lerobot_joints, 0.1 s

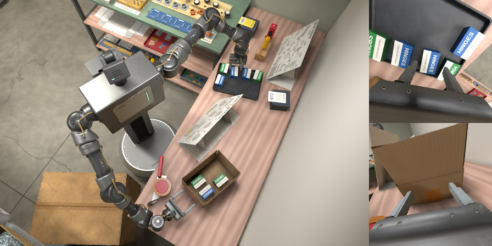R joints 64 15 -125 36 42 58 -86, 623 -46 864, -5 97 -23, 100 5 0, 90. L joints 83 112 -108 87 -66 4 -159, 132 749 876, 0 -1 -100, -70 -71 1, 64. Torso joints 765. Base. Camera 753 -124 2342, -32 22 -92, 60 80 -2
{"right_j1.pos": 64.1, "right_j2.pos": 14.5, "right_j3.pos": -124.5, "right_j4.pos": 36.3, "right_j5.pos": 42.2, "right_j6.pos": 58.3, "right_j7.pos": -85.8, "right_grip.pos": 82, "left_j1.pos": 83.2, "left_j2.pos": 111.7, "left_j3.pos": -108.0, "left_j4.pos": 86.6, "left_j5.pos": -66.1, "left_j6.pos": 4.1, "left_j7.pos": -159.1, "left_grip.pos": 58, "t1.pos": 765.2, "forward.pos": 0.0, "left.pos": 0.0, "turn_left.pos": 0.0}

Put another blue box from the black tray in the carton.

{"right_j1.pos": 63.9, "right_j2.pos": 14.4, "right_j3.pos": -124.3, "right_j4.pos": 36.0, "right_j5.pos": 42.1, "right_j6.pos": 58.5, "right_j7.pos": -85.8, "right_grip.pos": 82, "left_j1.pos": 83.8, "left_j2.pos": 110.7, "left_j3.pos": -111.7, "left_j4.pos": 85.5, "left_j5.pos": -63.1, "left_j6.pos": 4.5, "left_j7.pos": -159.1, "left_grip.pos": 58, "t1.pos": 765.1, "forward.pos": 0.1, "left.pos": 0.0, "turn_left.pos": 0.0}
